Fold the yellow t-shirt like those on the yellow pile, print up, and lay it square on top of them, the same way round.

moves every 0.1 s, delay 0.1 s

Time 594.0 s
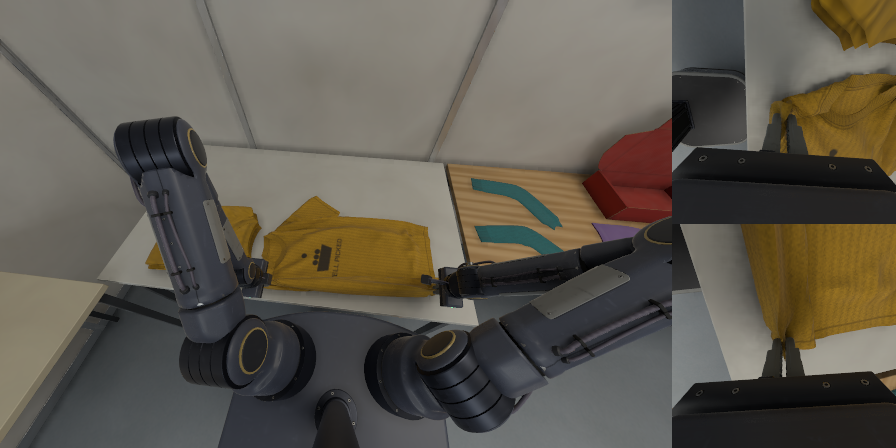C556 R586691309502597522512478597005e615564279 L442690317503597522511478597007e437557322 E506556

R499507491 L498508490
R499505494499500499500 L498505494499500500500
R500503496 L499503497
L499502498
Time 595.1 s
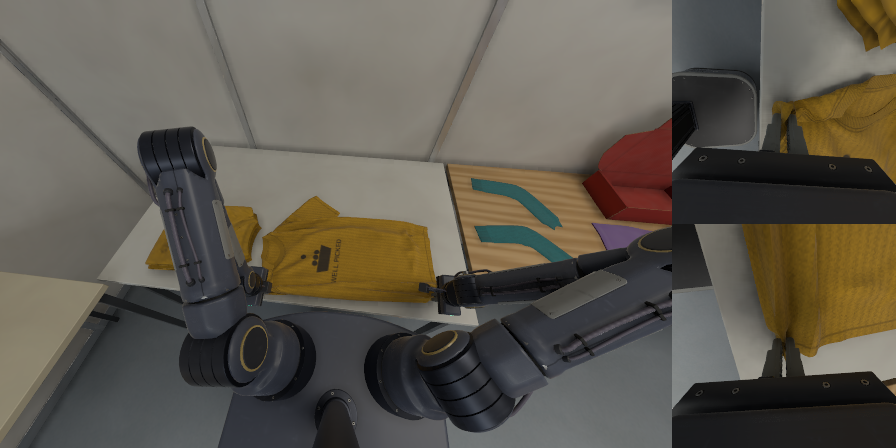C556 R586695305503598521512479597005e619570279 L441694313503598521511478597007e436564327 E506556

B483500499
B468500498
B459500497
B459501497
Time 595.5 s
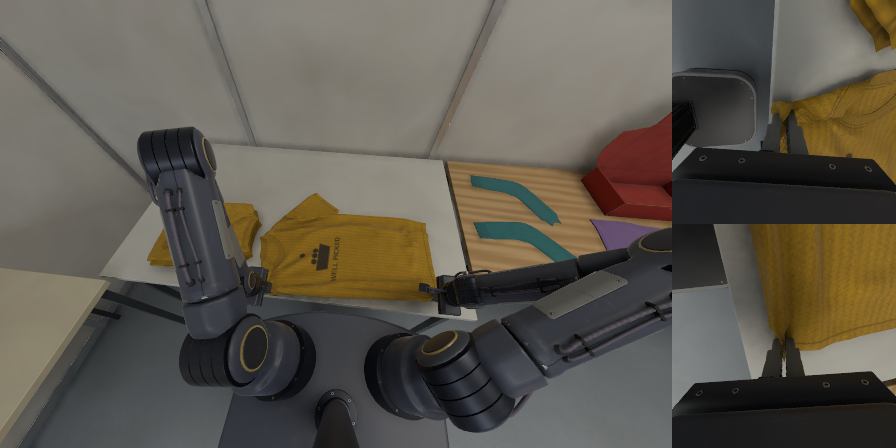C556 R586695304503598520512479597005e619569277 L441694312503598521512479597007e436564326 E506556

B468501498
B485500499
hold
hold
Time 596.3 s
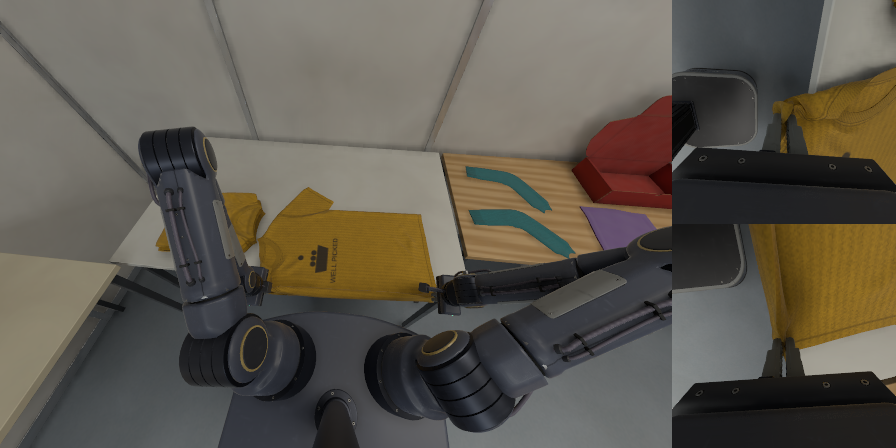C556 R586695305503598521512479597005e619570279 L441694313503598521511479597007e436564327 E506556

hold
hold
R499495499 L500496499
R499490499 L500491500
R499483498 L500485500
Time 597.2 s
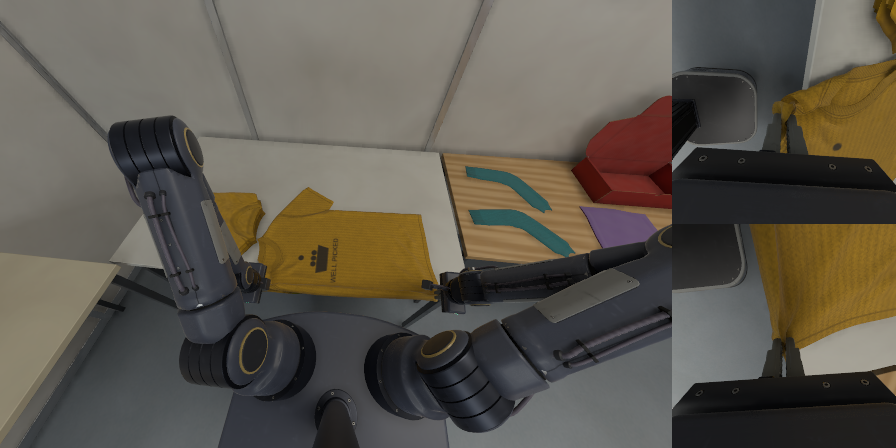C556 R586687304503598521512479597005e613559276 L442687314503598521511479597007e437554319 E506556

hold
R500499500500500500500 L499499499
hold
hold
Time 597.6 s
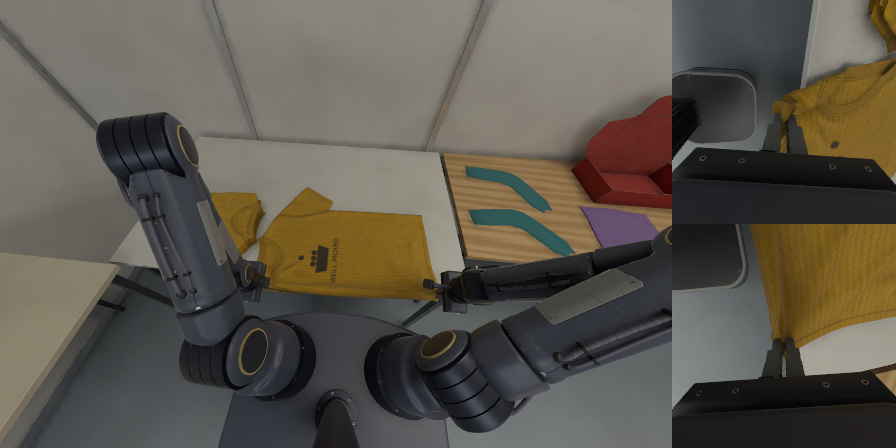C556 R585686304502598521511479597005e611557275 L442686314503598521511479597007e437552317 E506556

hold
hold
R501500499 L500500500
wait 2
L500500499
hold
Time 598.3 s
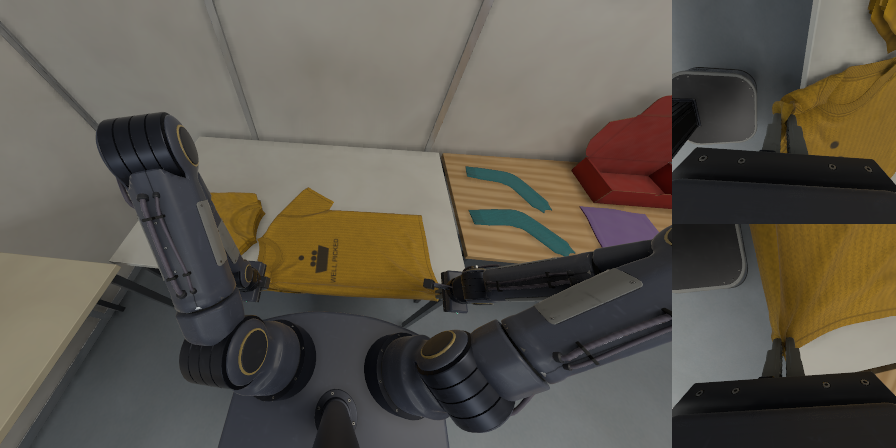C556 R586686304502598521511479597005e611557275 L442686314503598521511479597007e437552317 E506556

hold
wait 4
B505500500
B517501500
B532502500
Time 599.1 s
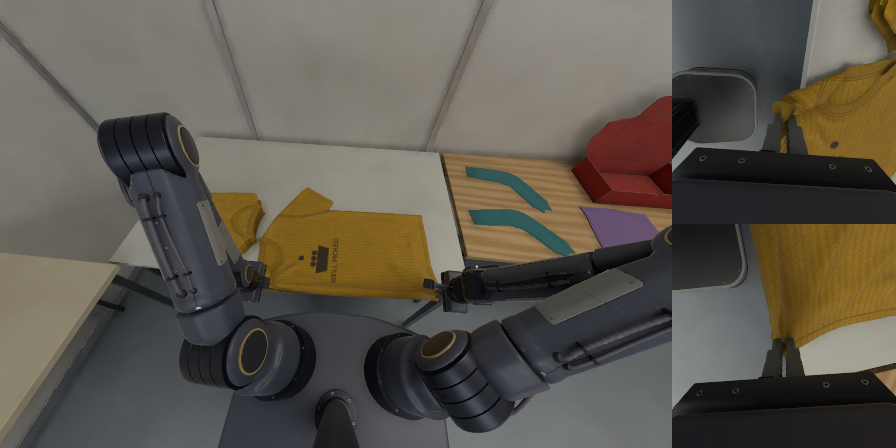C556 R586686305502598521511479597005e611557276 L442686314503598521511479597007e437552318 E506556

R500501502 B540503499
B538503499
B526502500
hold
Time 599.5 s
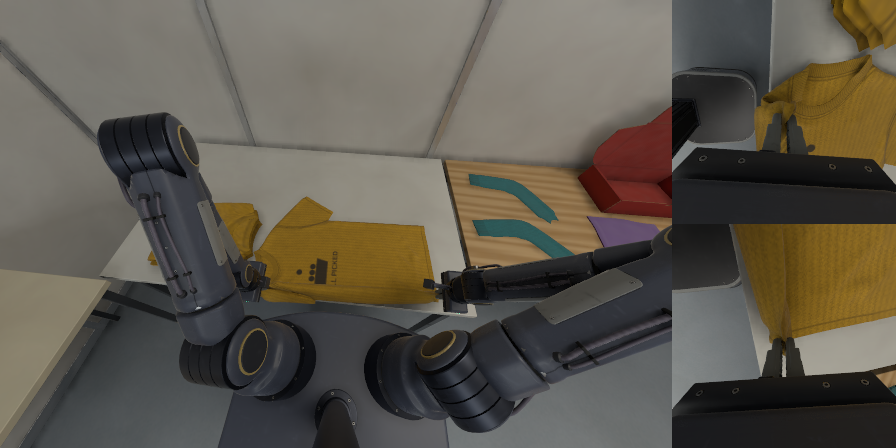C556 R586686304502598520511479597005e611557273 L442686313503598520512479597007e437552316 E506556

hold
hold
hold
hold
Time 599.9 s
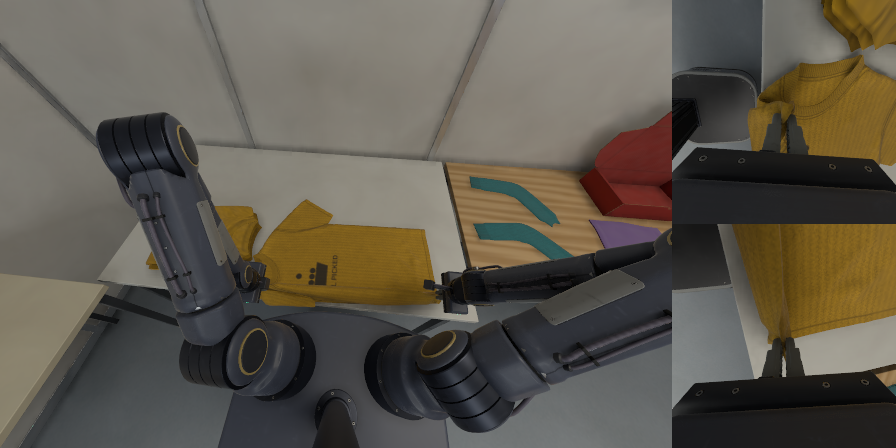C556 R586686304502598521511479597005e611557275 L442686314503598521511479597007e437552318 E506556

hold
hold
R500499499500500500540 L500500499500500500540
R500500499500500500540 L500500499500500500540
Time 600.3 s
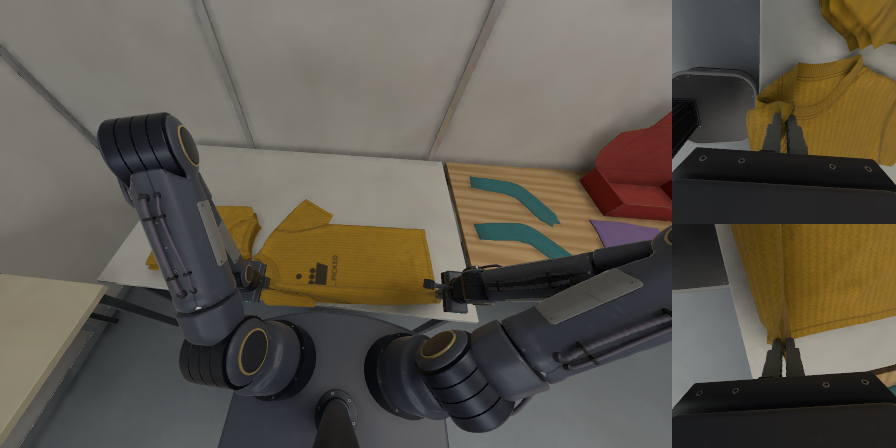C556 R586686304502598521511479597005e611557275 L442686314503598521511479597007e437552318 E506556

R500501499500500500540 L499500499500500500540
R499501499500500500540 L499500499500500500536
R499500499500500500540
R499500499500500500534
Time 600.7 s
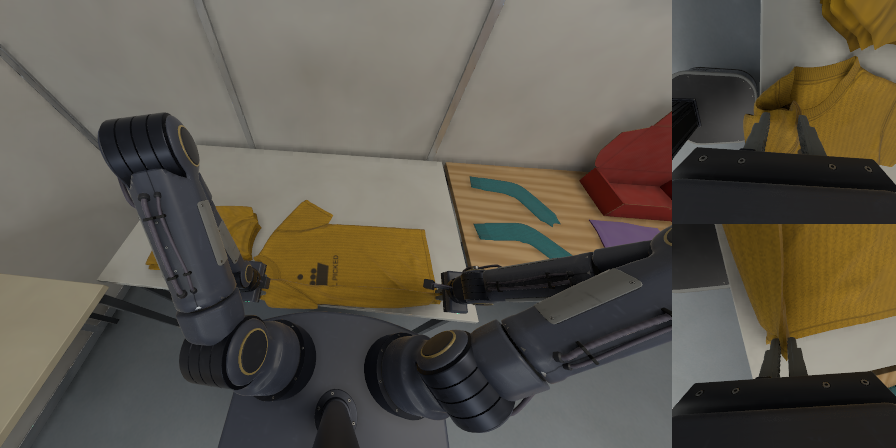C556 R586686304502598521511479597016e612558275 L442686314503598521511479597043e437553318 E506556

L500500499
hold
hold
hold
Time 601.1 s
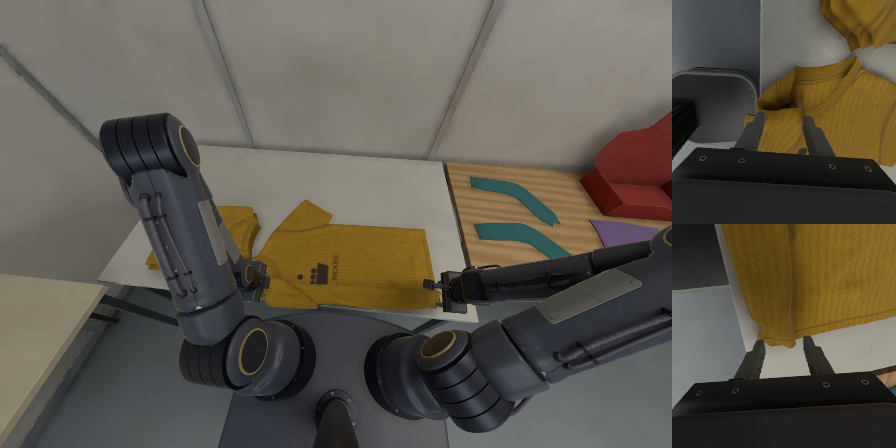C556 R586687304502598521511479597050e612558275 L442686314503598521511479597050e437553318 E506556

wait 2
R500497500 L500498500500499501500
R500493500500499500500 L500494500
R500487500499499500500 L499487500499499500500
R500482500498500500500 L499481501498500500500
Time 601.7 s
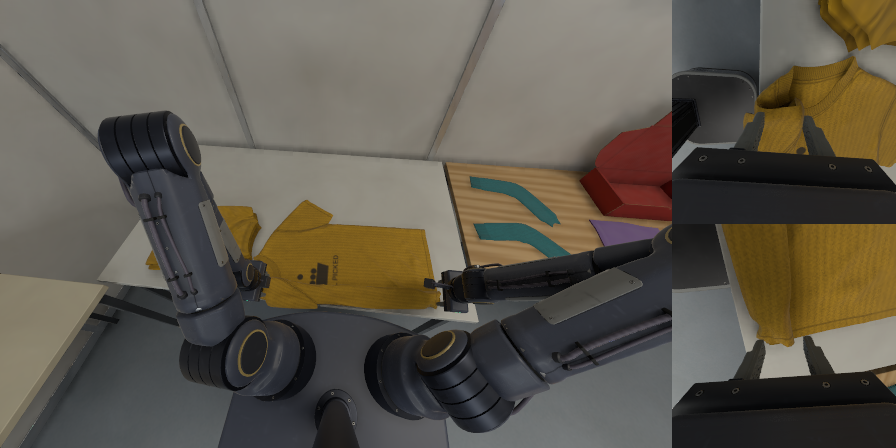C556 R586685304502598520511480597050e610556275 L442685314502598520511480597050e438551317 E506556

R500481501498500500500 L499480502498500500500
R500482503498500500500 L500483504498500500500
R501485508498500500500e479485499 L500487508498500500500
R501489516497500500500e493495498 L499490515497500501500
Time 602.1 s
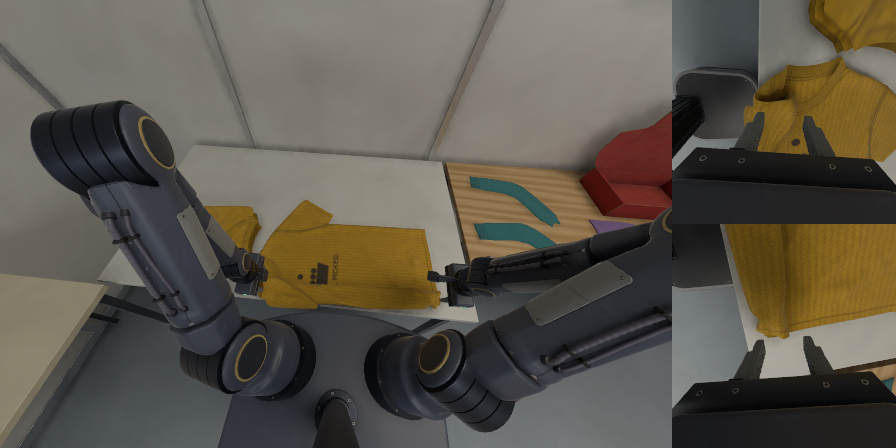C556 R586677306502598517511482598050e598546275 L442677316502598517511483598050e439542304 E506556

R501492522496500500500e501502501 L498491523497500501500
R500494529496500501500e505506507 L497493532497500500500
R499495534497500501500 L495494536497500500500
R499496536497500501500 L494496538496500500500
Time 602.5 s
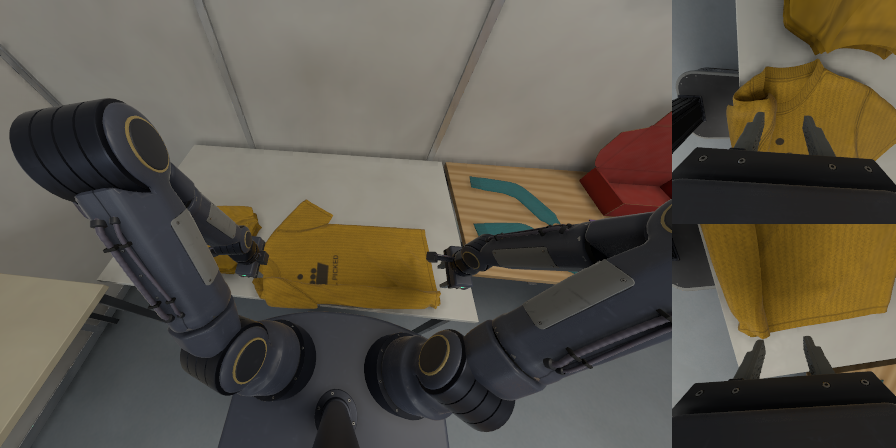C556 R587674317502599512511488599050e596545275 L441674328501599513511487599050e440539300 E506556

R500497535496500501500 L495498537496500500500
R500500531496500500500 L496501533497500500500
R500503530497500500500 L496502532498500501500
R500505529498500500500 L496505530497500501500
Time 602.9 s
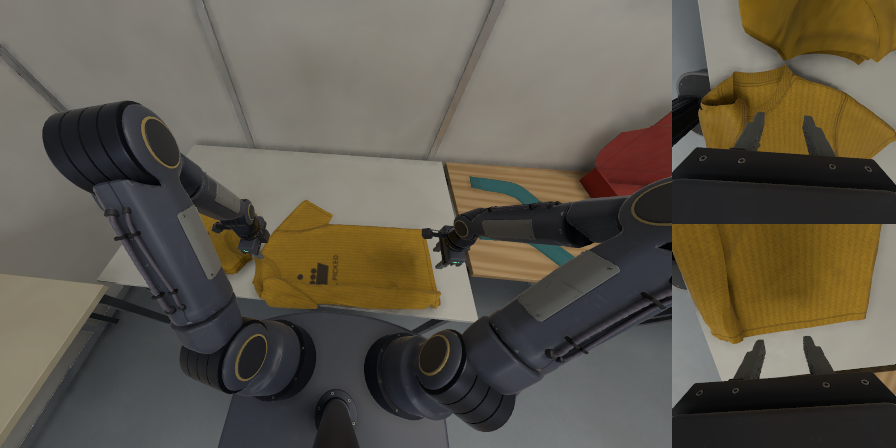C556 R587673332501600506511494599050e599551283 L439673343501600507511493599050e439543306 E506556

R500507529498500500500 L496508530497500500500
R499510529497500500500 L497510530497500500500e504518523
R499511526 L497510527498500500500e505518522
R499509521498500500500 L498509521499500500500
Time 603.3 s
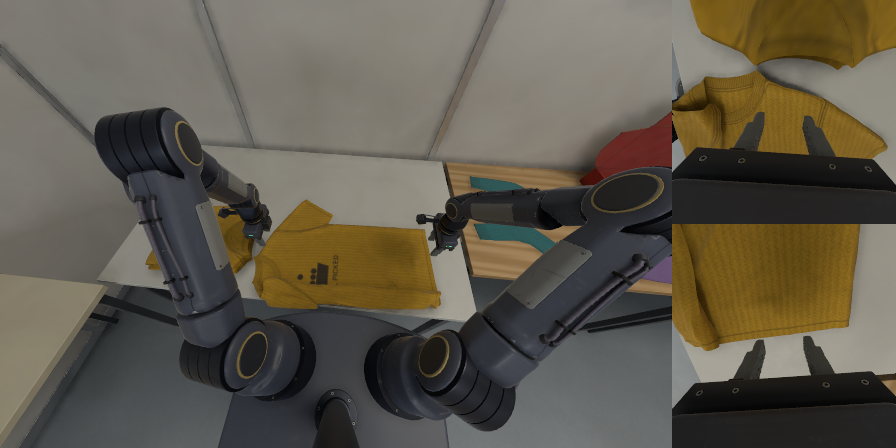C556 R587677345500600502511498599050e601558292 L438677357500600502511498599050e440549315 E506556

R499507515 L497508515499500500500
R499504509 L498505509
R500502503500500500500 L499502504
hold
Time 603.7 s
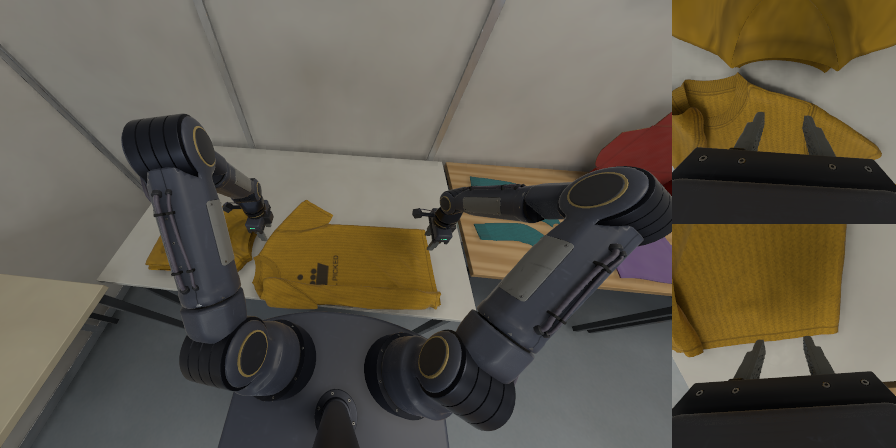C556 R587680351500600500511500599050e601564298 L437680362500600500511500599050e441555320 E506556

hold
R500499500
hold
R500500499 L500501499
R500504499 L500504499
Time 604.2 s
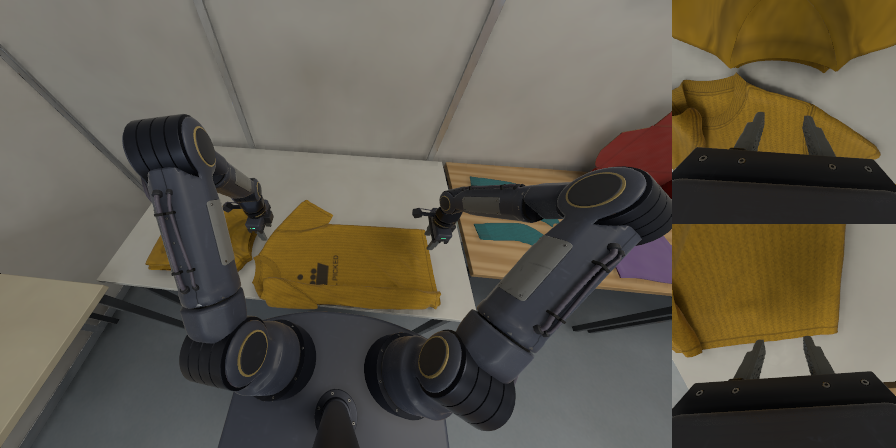C556 R587680351500600500511500599050e601564299 L437680363500600500511500599050e441555321 E506556

R501509499 L500508497500499500500
R502514499500499500500 L501514496
R502518499500498500500 L502518495500498500500
R502520499500498500500 L501520495
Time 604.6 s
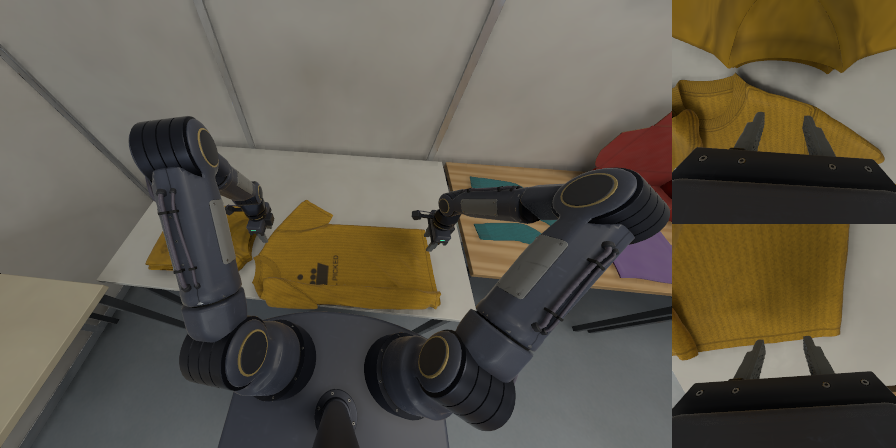C556 R587684351500600500510500599050e601567301 L437684362500600500510500600050e441557323 E506556

R502520499 L501520495500499500500
R502519500501498500500 L501520495500498500500
R502517499 L501517496
R501513499500499500500 L501513497500499500500
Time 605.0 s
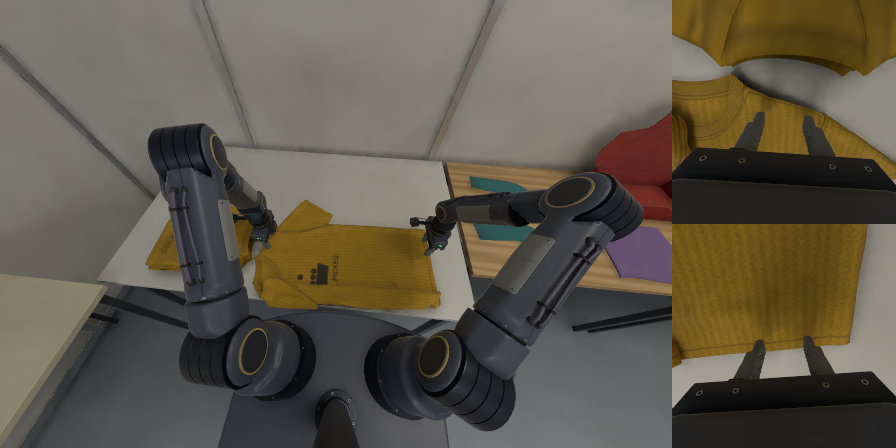C556 R588693351500600500507500600050e602572305 L438693360500600500507500600050e441563328 E506556

R500507499 L500507498
R500503499 L500503498
hold
L500499499
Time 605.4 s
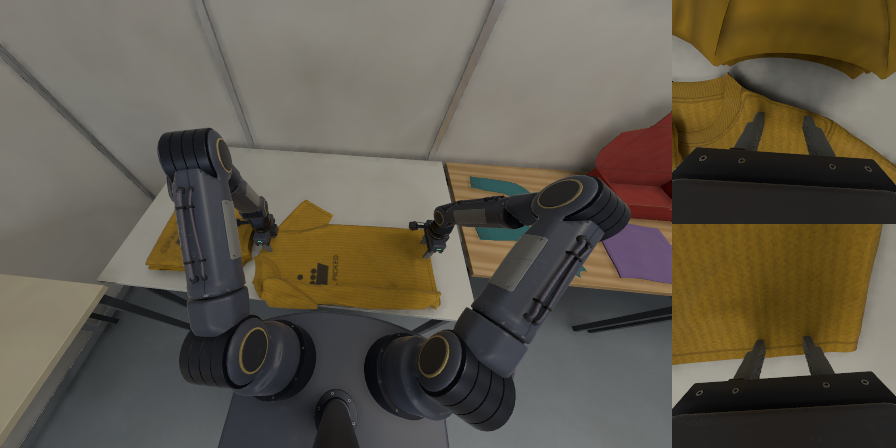C556 R589697351500600500506500600050e602575306 L438697360500600500506500600050e441566330 E506556

hold
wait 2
R499498500
hold
hold
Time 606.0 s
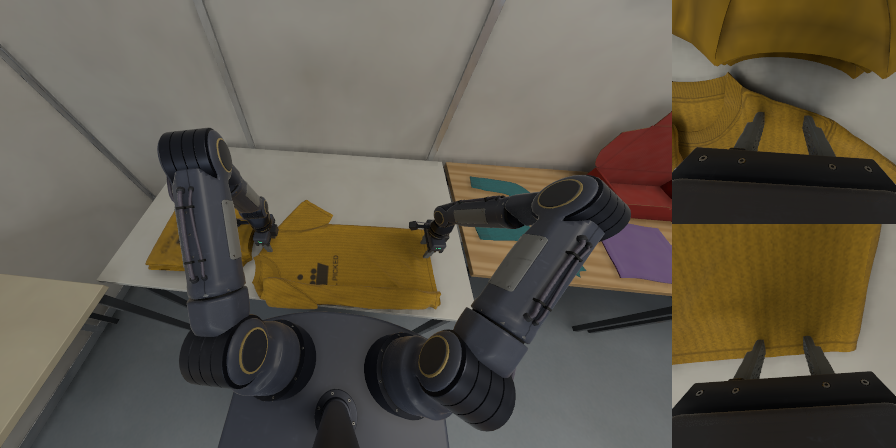C556 R589697351500600500506500600050e602575306 L438697360500600500506500600050e441566330 E506556

hold
R500500499 L500500499
R500501499 L500501499
R500502499 L500502499
R500502499 L500502499
R500502499 L500502499
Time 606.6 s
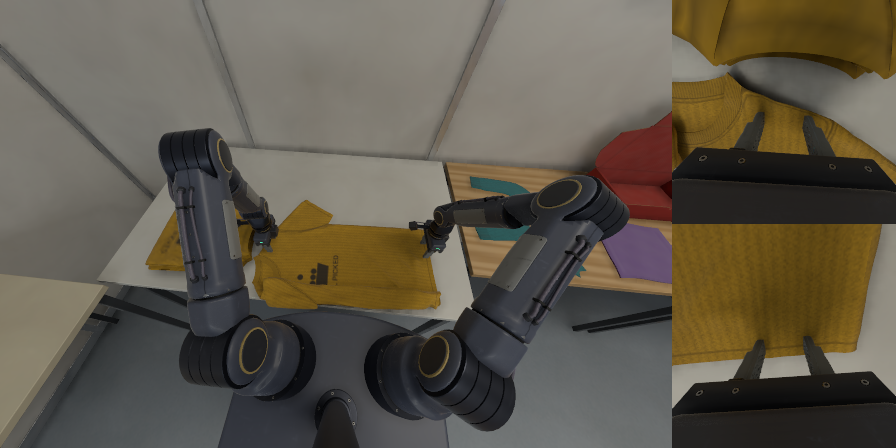C556 R589698351500600500506500600050e602576307 L438698360500600500506500600050e441566330 E506556

R500502499 L500502499
R499502499
R499502499
L500502499
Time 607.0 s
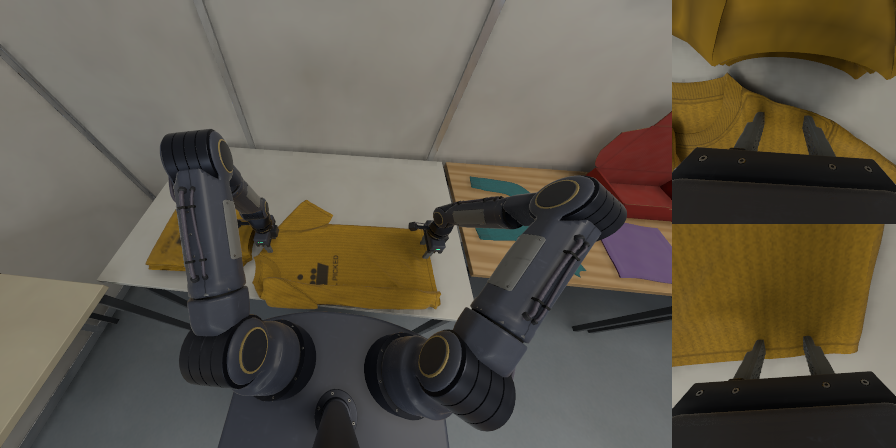C556 R589698351500600500507500600050e602576307 L438698360500600500506500600050e441567331 E506556

R500502499
hold
hold
L500501499
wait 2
R499502499500500500490 L500501499500500500490
R499502499500500500490 L500502499500500500490
R500502499500500500490 L500501499500500500490
hold
L500502499500500500490
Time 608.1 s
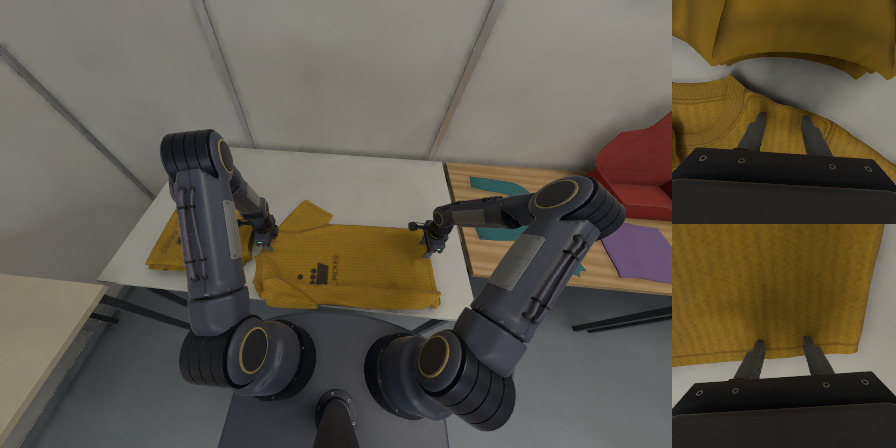C556 R589698351500600500507500600049e602576307 L438698360500600500506500600040e441567331 E506556

R499502498500500500490 L500502499500500500490
R499502498500500500490 L500501499500500500490
R499502498500500500490 L500501499500500500490
R499502499500500501490 L500502499500500500490
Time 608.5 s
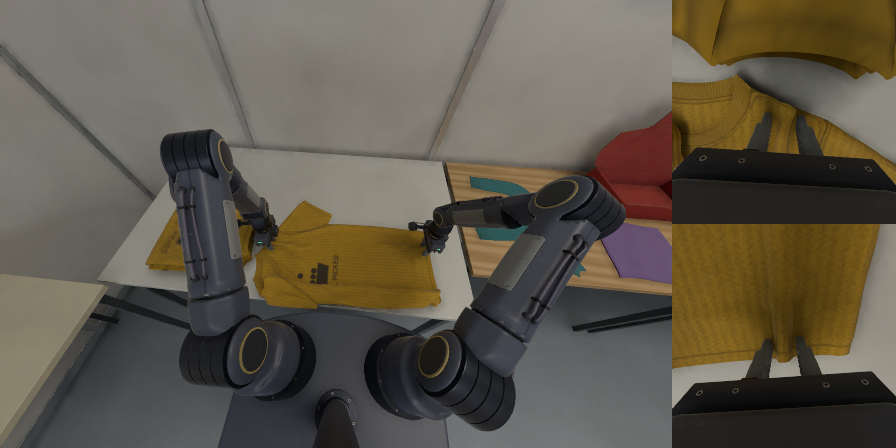C556 R589698351500600500507500600031e602576307 L438698360500600500506500600031e441567331 E506556

R500502499500500501490 L500502499500500500490
R500502498500500500490 L499501498500500500490
R499502498500500500494 L499501499500500500490
R499502498500500500494 L500502499500500500494
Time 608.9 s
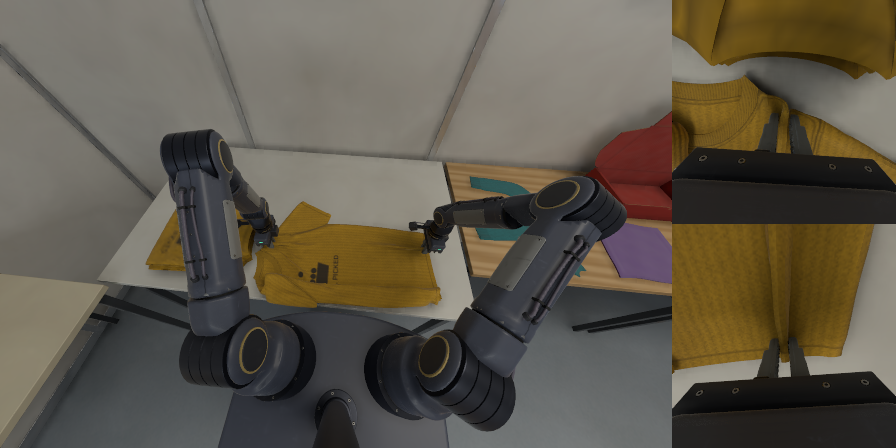C556 R589698352500600501507499600012e603576307 L438698360500600500506500600012e441567331 E506556

L500502499500500500494
hold
hold
R500502498499499500490 L500501498
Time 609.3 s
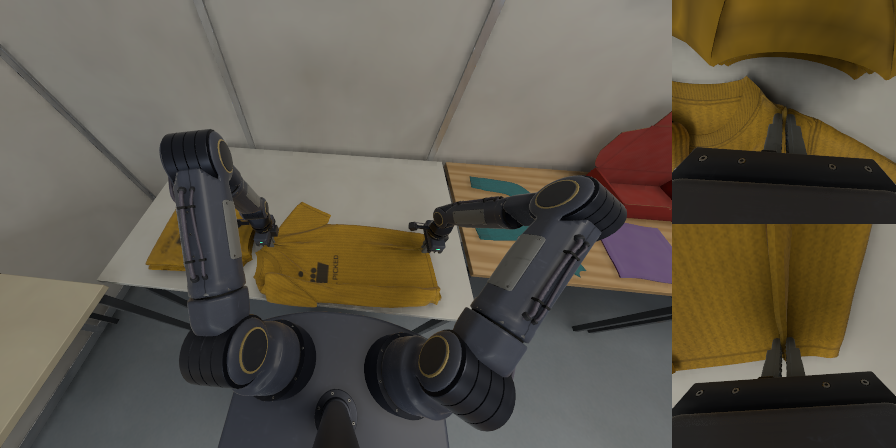C556 R589698351500600501507499600005e602576307 L438698360500600500506500600004e441567331 E506556

hold
L500502498
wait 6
R499503498
hold
R499502498
hold
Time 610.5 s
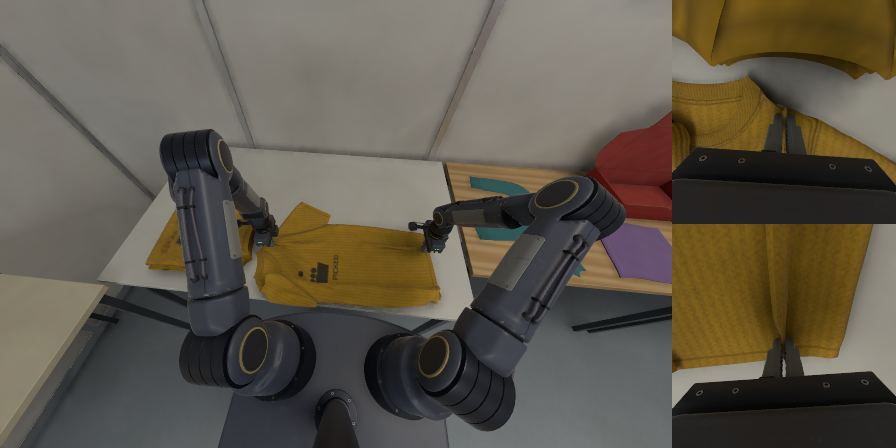C556 R589698352500600500506500600004e602576307 L438698360500600500506500600004e441567331 E506556

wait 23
R500503498
hold
R499502498
hold
hold
hold
hold
hold
hold
hold
hold
hold
hold
R500502498 L500501498
R500500498 L500499498
R501497498 L500496499
R501494498500501500500 L500493499
R502490499 L501489499
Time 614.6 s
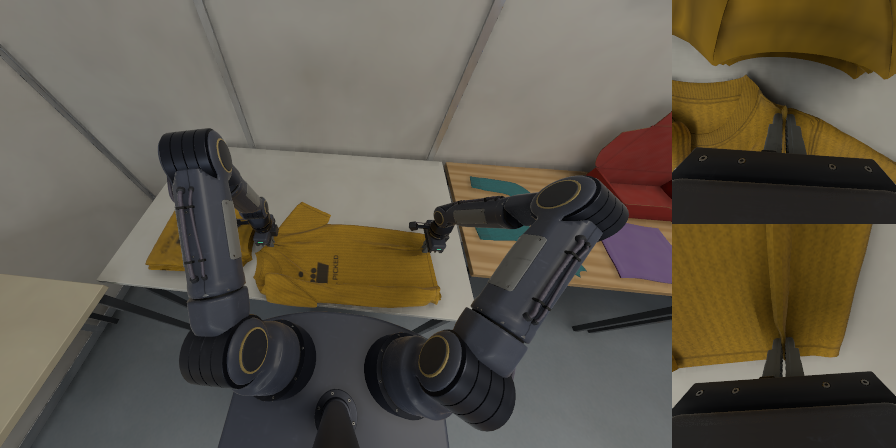C556 R589698351500600500506500600004e603576307 L438697360500600500506500600004e441566330 E506556

R503485500501500500500 L501485500
R504481500 L501481501501500500500
R505478499501500500500 L501478501
R505475499502500500500 L502474502502500500500
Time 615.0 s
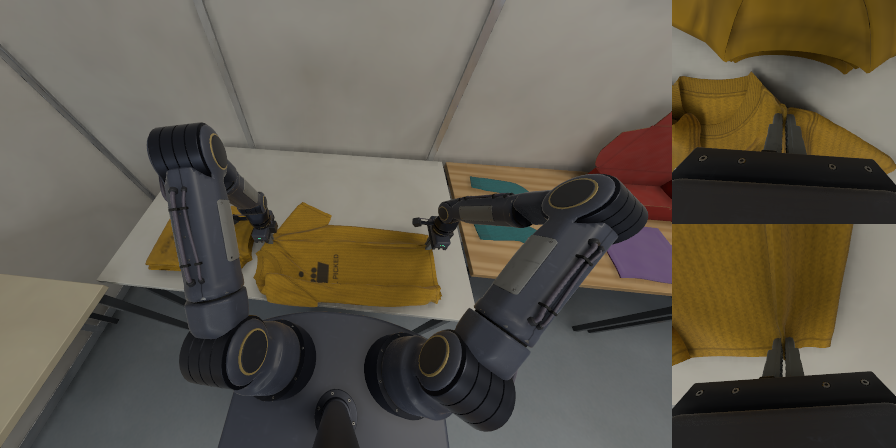C556 R590691351500600501507499600004e603572303 L439690360500600501506499600004e441562327 E506556

R505473501 L502472502502500500500
R506470502502500500500 L502469503503500499500
R506468503503500500500 L503468504503500499500
R506468502503500499500 L504468505503500500500
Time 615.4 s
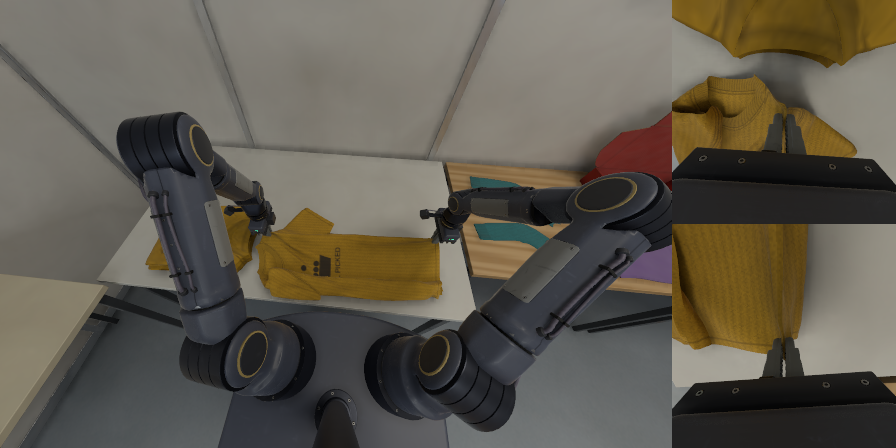C556 R593679352500600504507496600004e603565297 L440678362501600504506496600004e441553319 E506556

R506468503503501499500 L503468506503500500500
R506467505504501500500 L503467508504501500500
R505468505505501500500 L503468509505501500500
R505468505505500499500 L504468509505501499500e502487482
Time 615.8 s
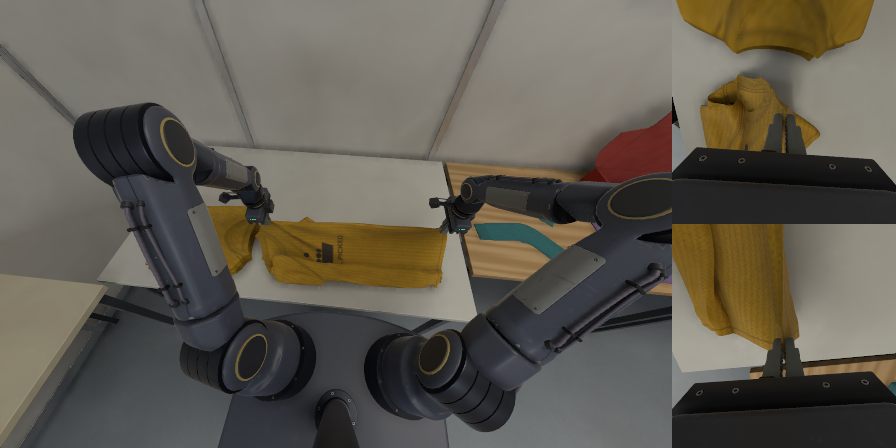C556 R596665354501600510508490599004e602557289 L442664365501600510507490599004e441546310 E506556

R505468506505501499500 L504468509505501499500e501488482
R505468508506501500500 L504469510506501500500
R505468508506501500500 L503468511506501500500
R505468508506501499500 L503468512506501499500
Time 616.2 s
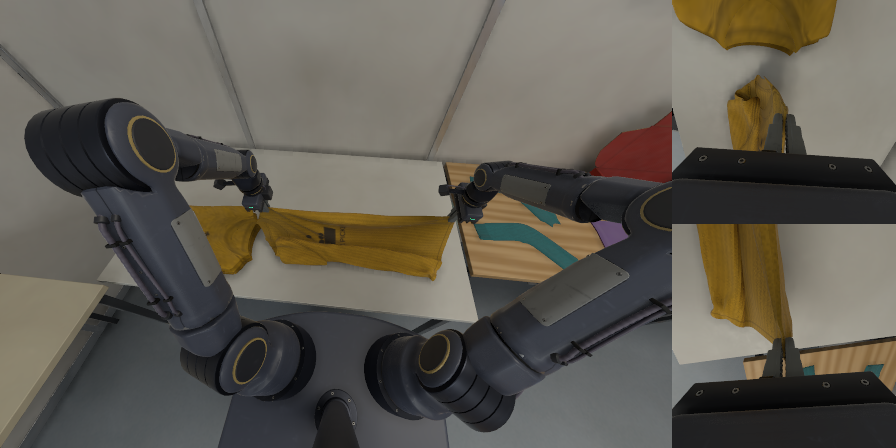C556 R598651357502598518509482598004e601551282 L444650369502598518508482598004e441540302 E506556

R504469508506501499500 L504470511506501499500
R504468509507501499500 L504469512507500500500
R505470509507501500500 L503469512507500500500
R504469510508500500500 L503470512508501499500
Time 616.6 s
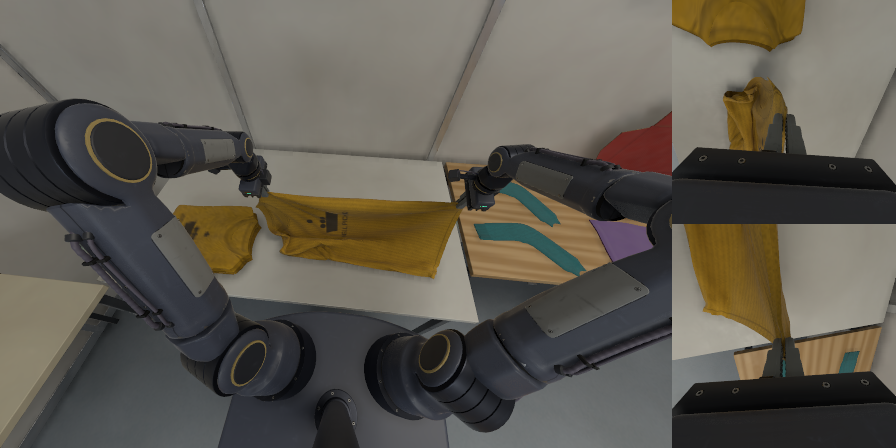C556 R600637361503596527510473596004e598547276 L446637375503596527509472596004e439537295 E506556

R503470510508500499500 L503471513508501499500
R504469511509500499500 L502470514509500499500
R504469513510500499500 L502470515509500499500
R504470513511501499500 L503470516510500499500
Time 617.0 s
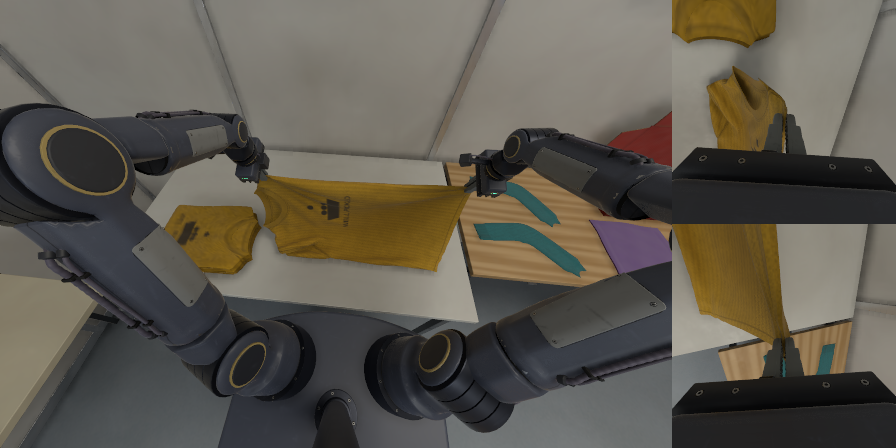C556 R602625366504592538509461592004e597544271 L447624381505592539509461592004e437535289 E506556

R504470514511501499500 L503471516511500499500
R504471514510500499500 L503472516511500500500
R504471515511500499500 L503472517511501500500
R504471517512501499500 L503471518511501499500
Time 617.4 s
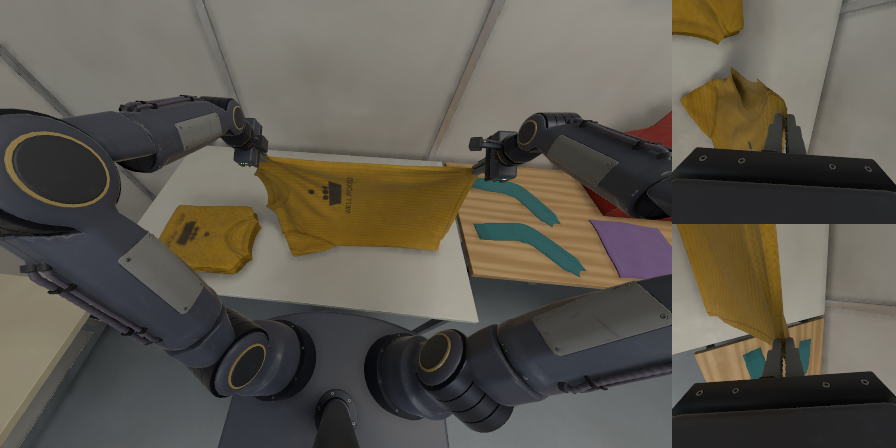C556 R604612373506585552509448585004e595542267 L449612389506585553509447584004e436534285 E506556

R503472516511501499500 L502472518511500499500
R503473516511500499500 L503473518511500499500
R504473517512500498500 L503474518511500499500
R503473518512500498500 L502474519511500499500
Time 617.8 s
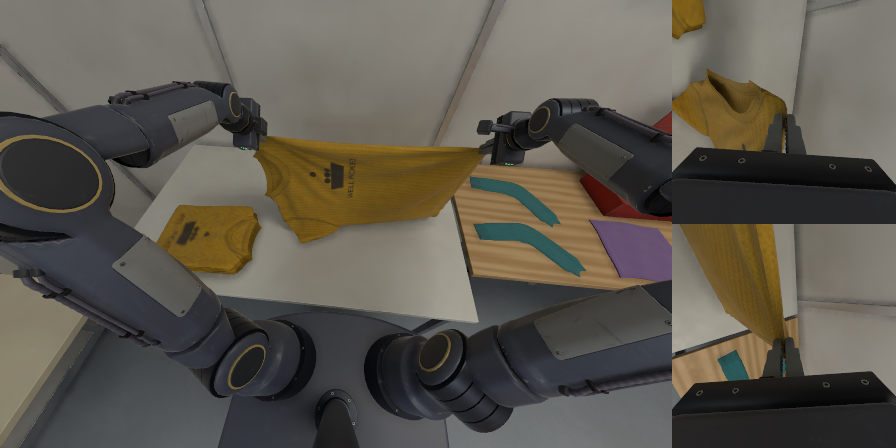C556 R605600381507575566509434575004e594541265 L450600397508575566509434575004e436534284 E506556

R502473518511500499500 L502475520511500499500
R503475518510500499500 L502476520510500499500
R503475519510500499500 L502475520510500499500
R502476520511500499500 L502475521511500499500
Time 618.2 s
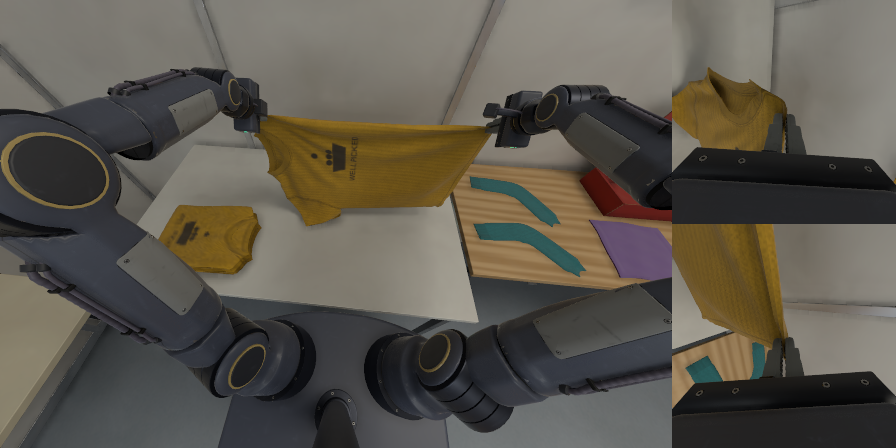C556 R607589389509564576507423564004e594541266 L452589406509564576507423564004e436534285 E506556

R502475521511500499500 L502475522511500499500e508502510
R503475522511500499500 L502476523510500499500
R503477523511501499500 L503477523510500499500
R503477524511501498500 L502478524511500499500
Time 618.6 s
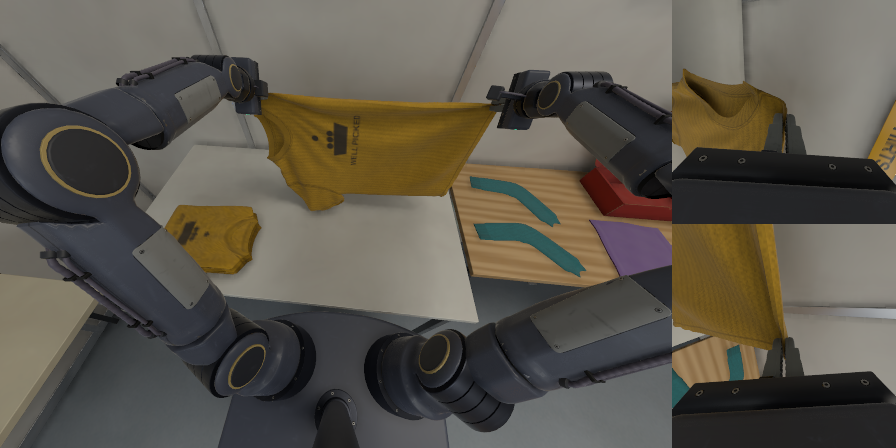C556 R608579399509551585506414551004e595543270 L453579416510552585506415552004e439535289 E506556

R502478524511500498500 L502478525511500499500
R503480524510500499500 L502480525511500499500
R503482525510500499500 L503481526511500499500
R503483525511500499500 L502483526511499499500
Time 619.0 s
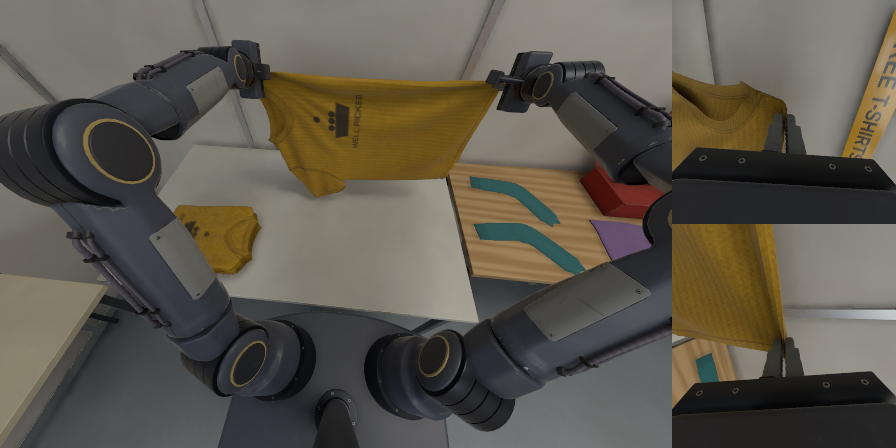C556 R610570410511538592505407537004e596546277 L454570428511538592505407538004e440537295 E506556

R503485525511500499500 L502485526511499499500
R503487525511500499500 L502487526510500499500
R502488525510500499500 L501489525509500499500
R502490523509501499500 L501491523509500499500
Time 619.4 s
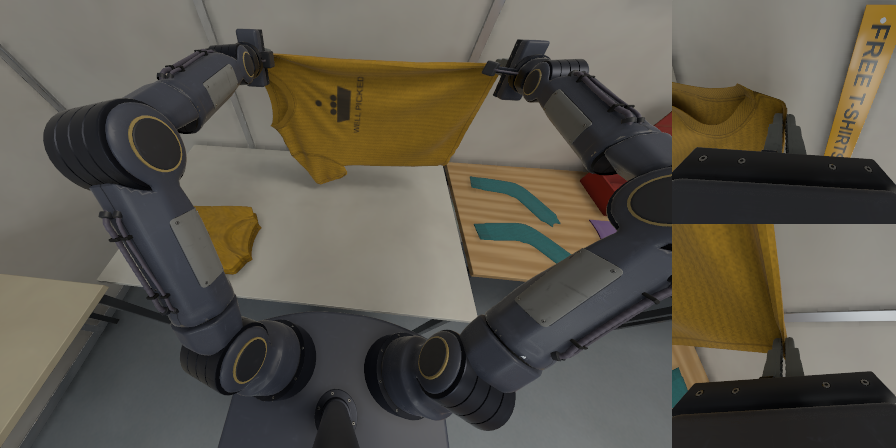C556 R611565422511523597503403523004e597551285 L456565440511524596503403524004e441541304 E506556

R502491520508501499500 L502492520508500499500
R501493516506500499500 L501493516507500499500
R502494512505500499500 L501494513506500499500
R502496509505500500500 L500496510504500500500
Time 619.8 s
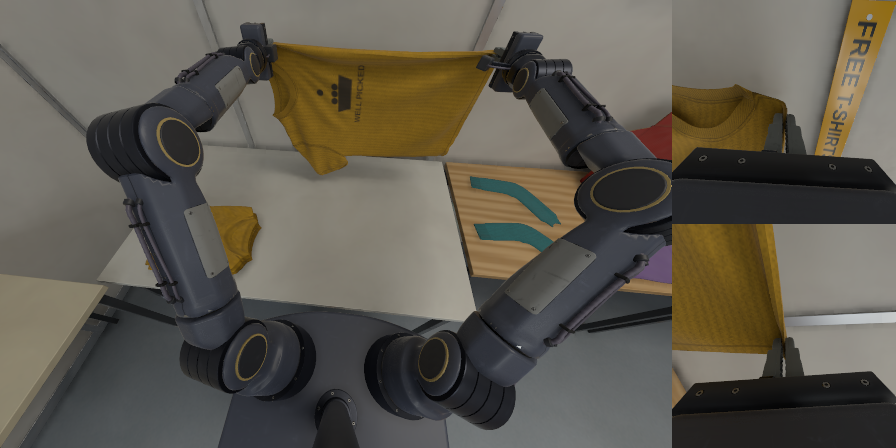C556 R612562431511513598502401513004e597556294 L457562449511513598501401513004e442547312 E506556

R500497507504500500500 L500497507503500500500
R500498504 L500498504
R500498501 L500499501501500500500
L499498499501500500500
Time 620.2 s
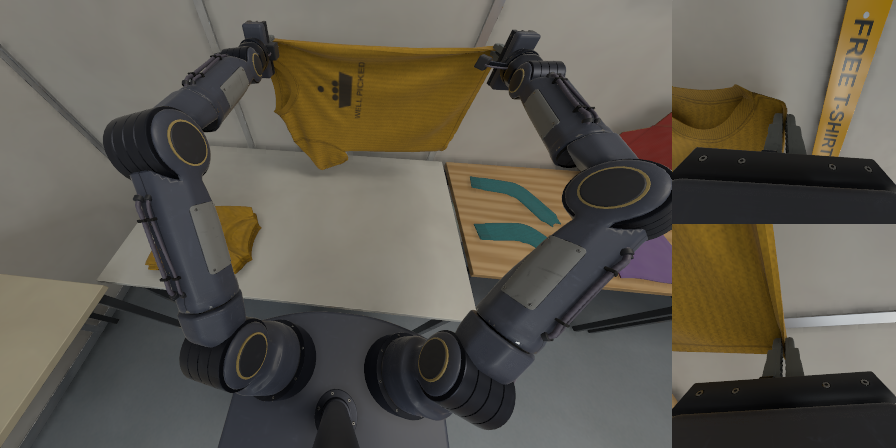C556 R612561434511509599501400509004e597559297 L457561452511510599501401510004e442550315 E506556

hold
hold
hold
hold
